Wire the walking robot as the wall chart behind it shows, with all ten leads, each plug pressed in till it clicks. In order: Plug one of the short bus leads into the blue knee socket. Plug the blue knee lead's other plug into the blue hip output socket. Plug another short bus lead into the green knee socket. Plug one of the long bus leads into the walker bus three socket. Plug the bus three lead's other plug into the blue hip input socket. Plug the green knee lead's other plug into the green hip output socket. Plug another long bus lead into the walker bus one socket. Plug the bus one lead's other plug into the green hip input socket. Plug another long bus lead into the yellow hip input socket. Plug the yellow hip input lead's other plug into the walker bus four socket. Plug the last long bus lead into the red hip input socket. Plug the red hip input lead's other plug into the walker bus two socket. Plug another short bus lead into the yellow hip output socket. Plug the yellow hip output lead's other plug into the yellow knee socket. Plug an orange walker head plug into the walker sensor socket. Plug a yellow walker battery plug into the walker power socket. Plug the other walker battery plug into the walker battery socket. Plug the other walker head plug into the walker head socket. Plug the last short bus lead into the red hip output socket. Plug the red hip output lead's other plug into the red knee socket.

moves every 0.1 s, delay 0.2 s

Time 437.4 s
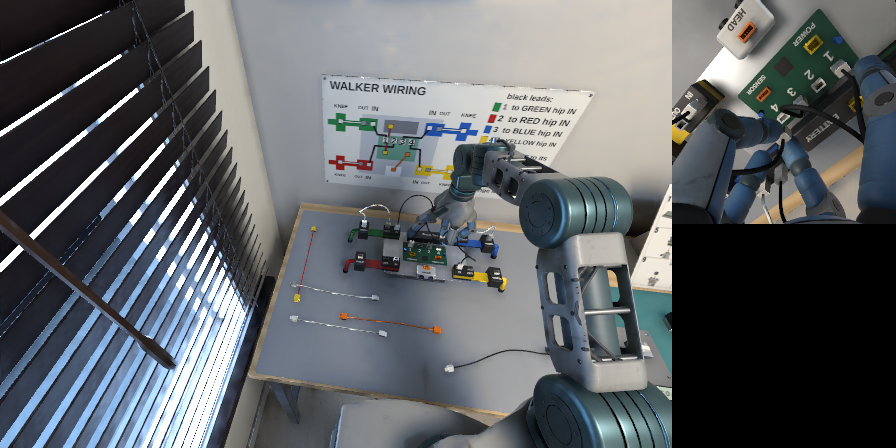C549 R575675389500600499515501599003t500485656i592500658m500507657r470500657e579582323

hold
hold
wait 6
Ri514500493r500500501
hold
Ri513500493
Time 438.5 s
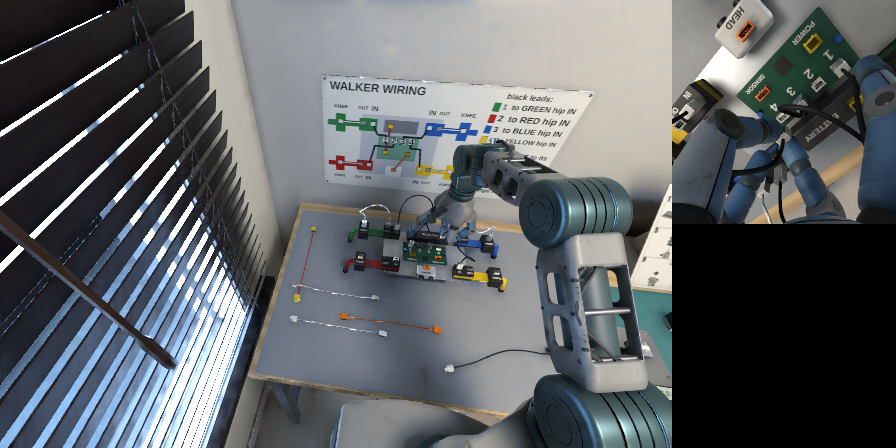C549 R575675389500600500515500599003t500485656i594500657m500507657r470500657e579581322

hold
hold
hold
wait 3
R500506500e501506499
R500512499
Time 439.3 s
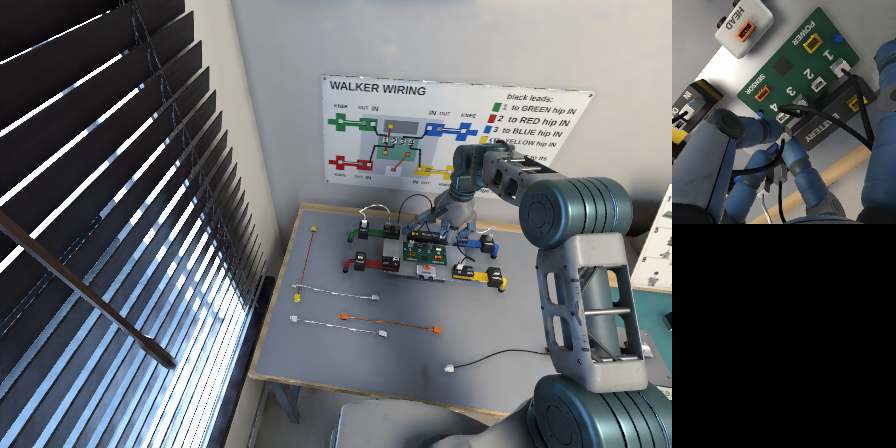C549 R575675389500600500515500599003t500485656i607500650m500507657r470500658e579581323

R500514499
R500511500
R500509500
R500507500
R500506500
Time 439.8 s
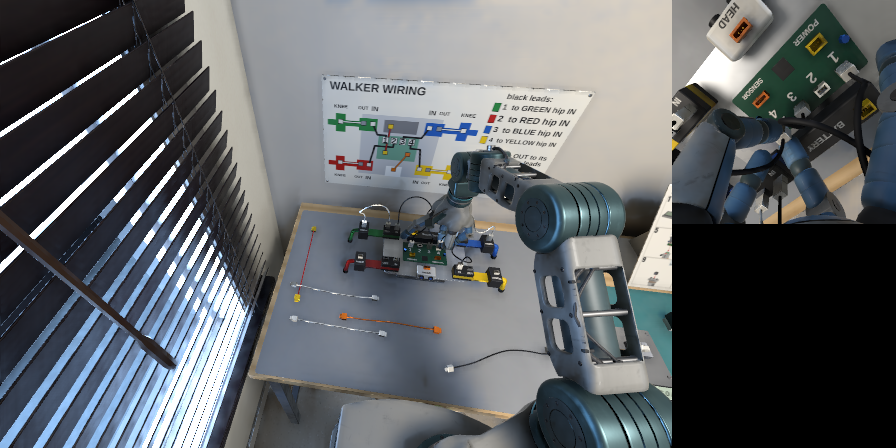C549 R575680389500600500515500599003t500485656i607500650m500507657r470500658e579585324

R500505500
R500506500
R499507500
R499507499500500500500
hold
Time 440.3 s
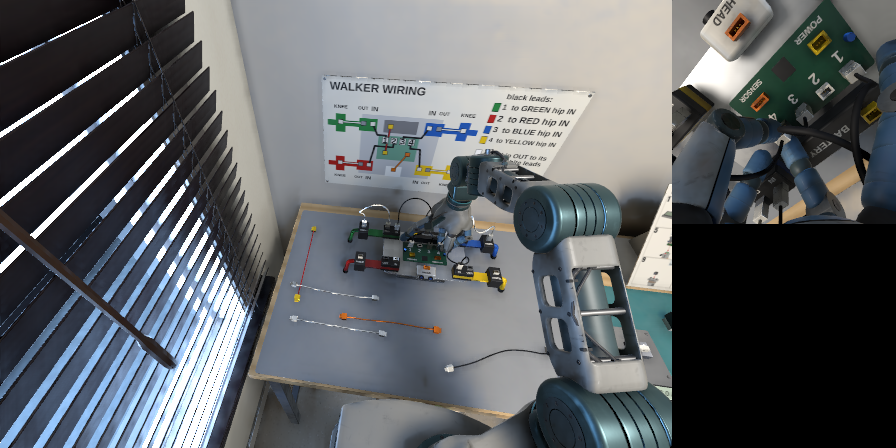C549 R576682389500600500515500599002t500485656i607500650m500506657r470500658e579586324

R498506500
hold
hold
R497507500
R497508500
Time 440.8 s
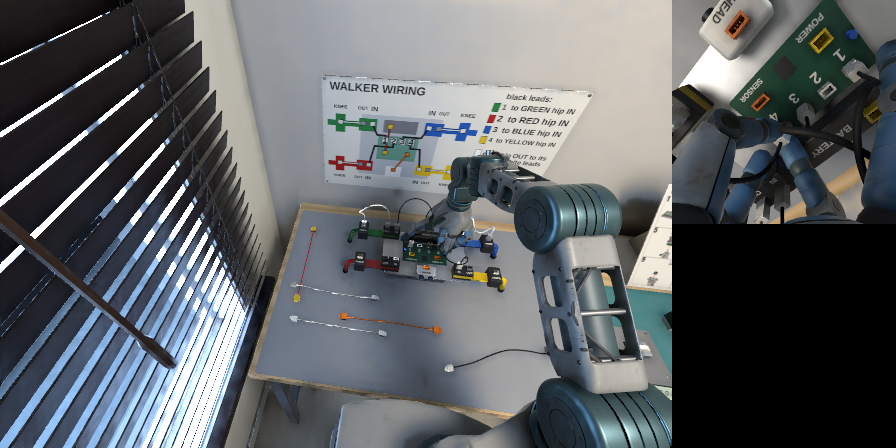C549 R576682389500600500515500599002t500485656i607500650m500506657r470500658e579586324

R497509500
hold
hold
R497508500
hold
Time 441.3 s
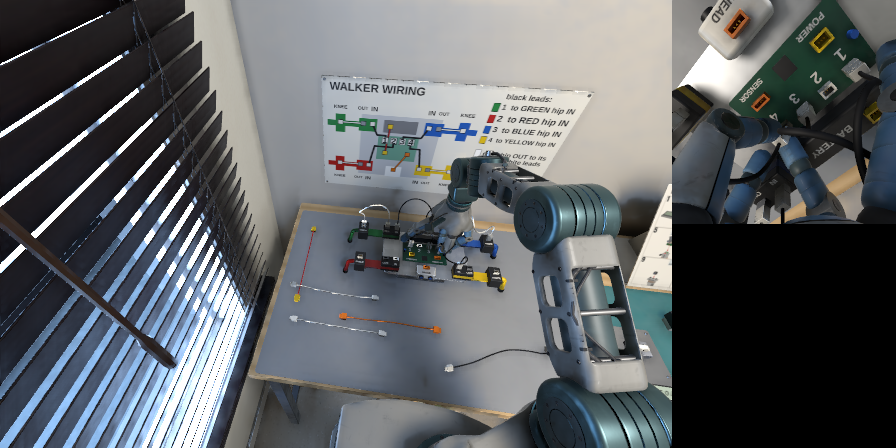C549 R576683389500600501515499599002t500484657i607500650m500505656r470500658e579586325

hold
R497509500
R497510500
hold
R496510500
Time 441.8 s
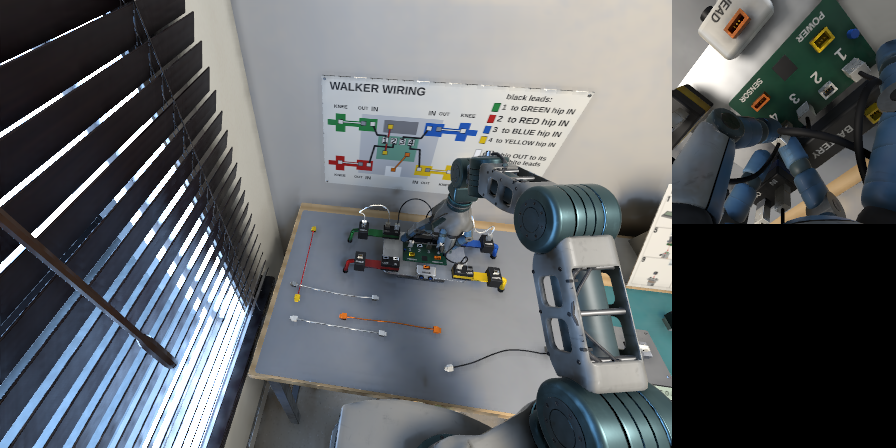C549 R576683389500600501515499599002t500484657i607500650m500505656r470500658e579586325

hold
hold
R496511500
R496512500
hold
